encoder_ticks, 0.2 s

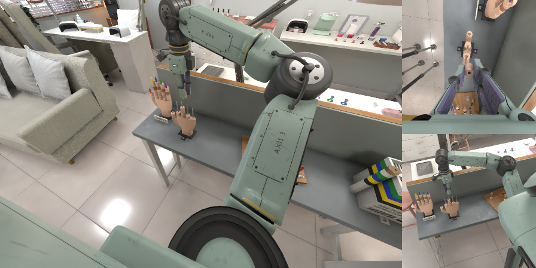R joints 16 114 -81 85 -67 101 -19, 680 273 239, 0 0 -100, 100 5 0, 16. Torso joints 618. Base. Camera 229 28 565, 62 23 -75, 35 -93 0
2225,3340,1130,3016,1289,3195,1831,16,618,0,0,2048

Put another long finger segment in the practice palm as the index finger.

2172,3338,1114,2994,1280,3183,1849,7,618,0,0,2048
